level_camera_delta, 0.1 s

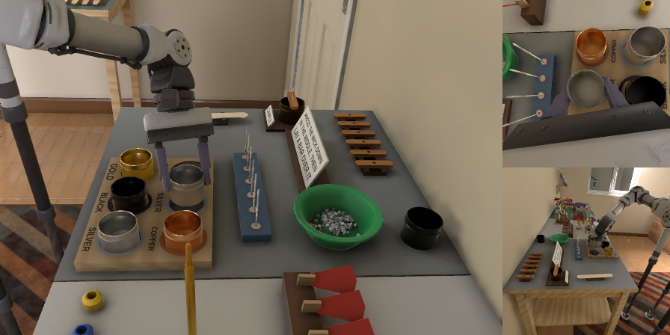R -91 463 612, 18 82 -54, -95 0 -32, 58. Base. Camera 529, 3 57 82, 100 -5 0

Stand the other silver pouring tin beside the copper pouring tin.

R500508500500500500497 B500500500
